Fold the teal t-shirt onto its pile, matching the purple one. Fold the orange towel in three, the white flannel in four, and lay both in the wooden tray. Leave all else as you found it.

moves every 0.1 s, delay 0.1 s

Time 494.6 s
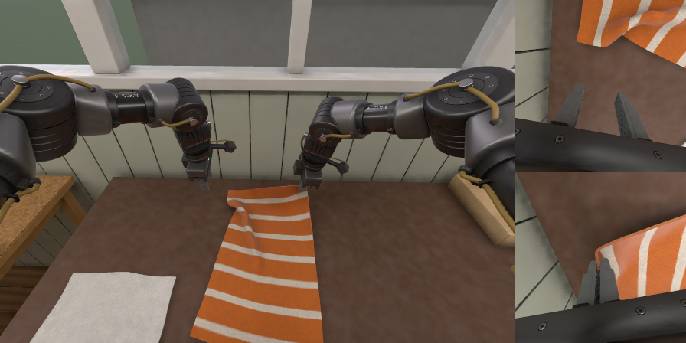C541 R535641387491597521499521402003e578545332 L463630383501598521497521402042e424543325 E498541

R488501489500497500500 L510501502500502500500 B513500482
R484500489500497500500 L506500502 B513500482
R481499488500497500500 L503500500 B513500482
R480499490500497500500 L500499499 B512500484
R482500492500497500500 L498500499 B510500487
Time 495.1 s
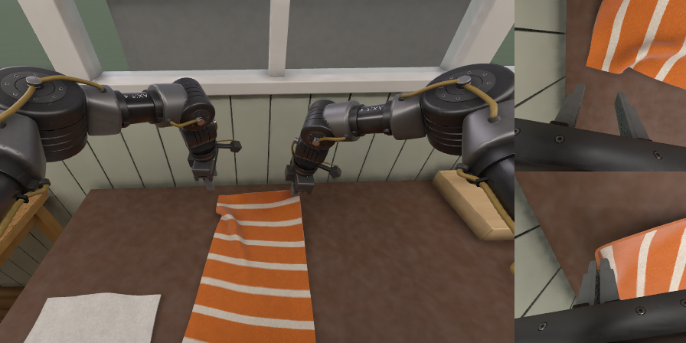C541 R527641382490597520505521402003e575544332 L466630383501598521495521402042e426543325 E498541

R484500494500497500500 L495499499500499500500 B507500490
R487500497501498500500 L492499498 B504500494
R488499499501498500500 L490499496500498500500
R489499500501498500500 L489499496500498500500
R490499501 L491499498
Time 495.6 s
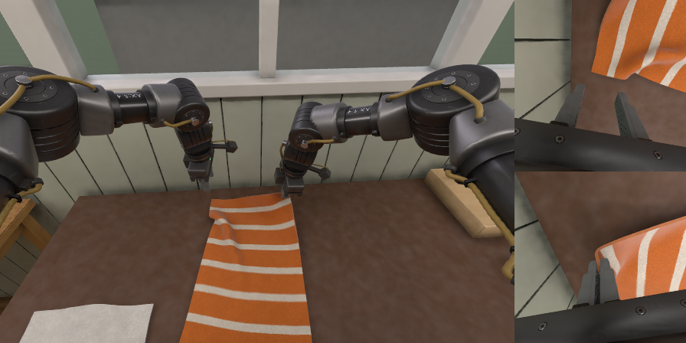C541 R520641380490597520509521403003e570545332 L462630382501598521498521402042e423543325 E498541

R495500501500499500500 L495500499500499500500
R498500501
L500500500
hold
hold
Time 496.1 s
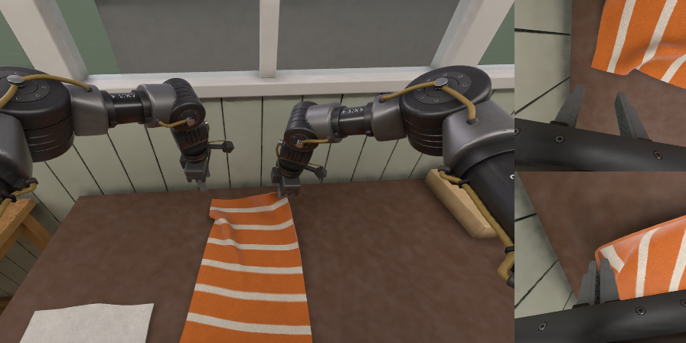C541 R518641380489597520510521403003e569545332 L460630382500598521499521402042e421543324 E498541

L500501500
R500499500e501501499 L500504500e500504500
Re501502499 L500509500e500509500
Re502504498 L500513499e499514500
Re502505498 L500516500e499517500
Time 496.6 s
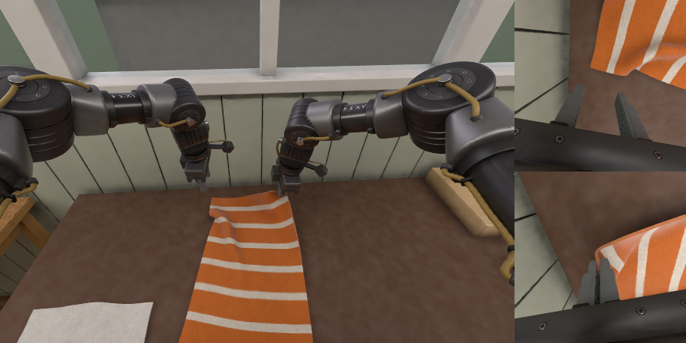C541 R518638380489597520510521403003e569543332 L460630382500598521499521402042e421543324 E498541

Re502506498 L500518500e500519500
Re501506497 L500518500e500518500
Re501506497 L500517499e500517500
Re501505498 L500514500e500514500
R500500500e500504499 L500510500e500510500
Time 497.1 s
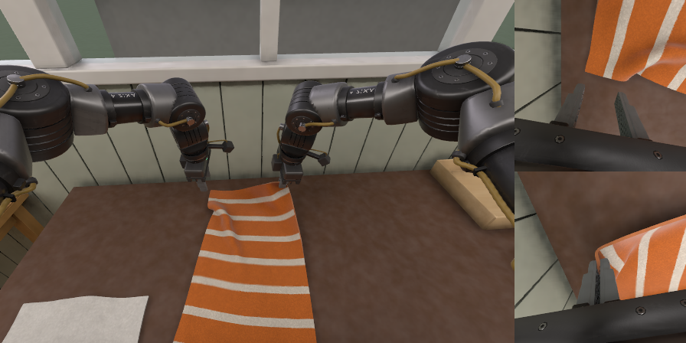C541 R518629380489597520510521403003e570537331 L460630382500598521499521402042e421543324 E498541

L500506500
hold
hold
hold
hold
L503504502499500500503
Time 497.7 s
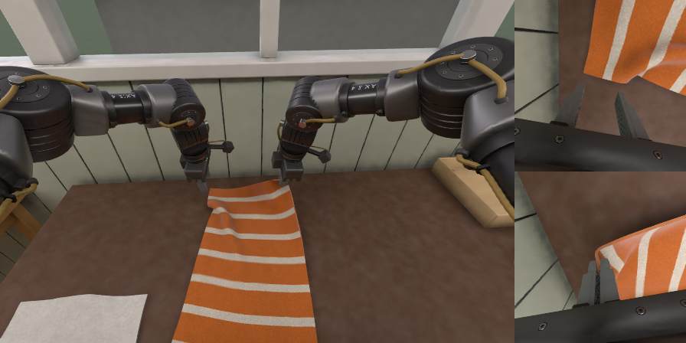C541 R518628380489597520510521403003e570536331 L460630382500598521499521402042e421543324 E498541

L506508505497499500506
L508513508495499500500
L509516510494499501508
L508519509494499501500
L507519508494499501500
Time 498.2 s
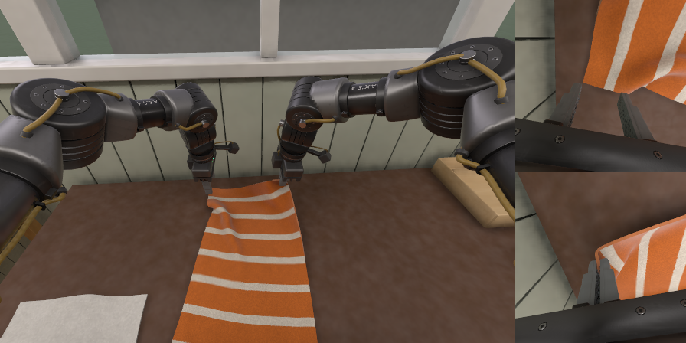C541 R518628380489597520510521403003e570536331 L464637386500599512500512401050e435550326 E498541

L504519506494499500500
L502520505495500500500
L500519503495500500500
L500517502496500500500
L501513502
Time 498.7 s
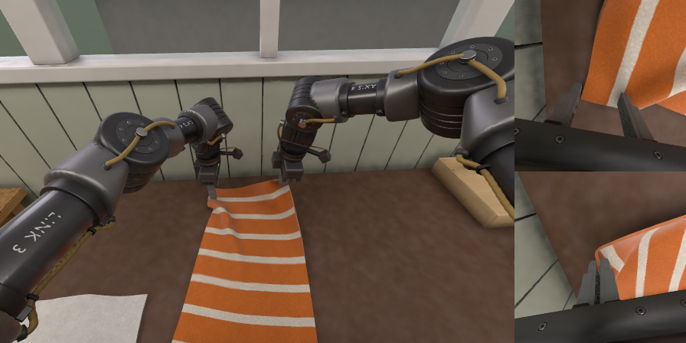C541 R518628380489597520510521403003e570536330 L465647388500600502501502400050e453563325 E498541

L500509502499500500500
L499505501499500500500
hold
hold
hold
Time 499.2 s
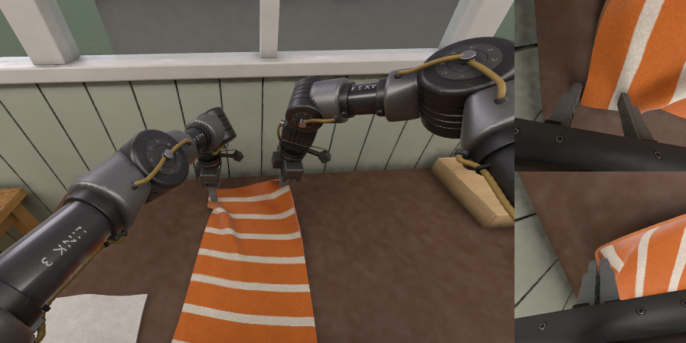C541 R518628381489597520510521403003e570536331 L465648389500600501501501400050e456566325 E498541

hold
L500504501500500500496
hold
hold
L500503501501500500500
L500503501501500500494
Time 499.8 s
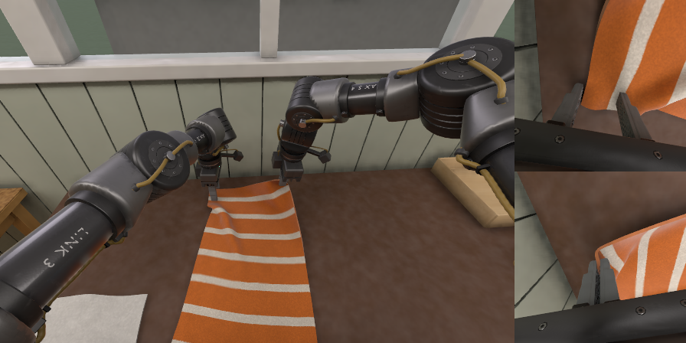C541 R518628381489597520510521403003e570536331 L465648389500600500501500400046e456566325 E498541

hold
hold
hold
L499504501501500500495
hold
hold
